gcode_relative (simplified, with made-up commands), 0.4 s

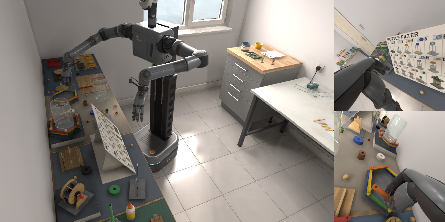R 491 -507 94, 0 -1 -100, 84 55 0, 4, tips 16 36 123, 24 57 125, 6 57 124, -14 43 57. L 544 340 271, 0 1 -100, -87 -50 0, 96, tips 17 13 122, 29 -106 123, 6 -107 125, -18 -107 121. Base. Camera 1332 1135 1143, -64 -47 -61, -63 78 6

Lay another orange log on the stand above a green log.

T1 G91 G1 X5.5 Y4.1 Z-10.8 A0.0 B0.0 C-0.8 S0.0
T1 M100 (thumb) 1.0 -0.1 0.0
T1 M100 (index) 0.0 -1.0 -1.0
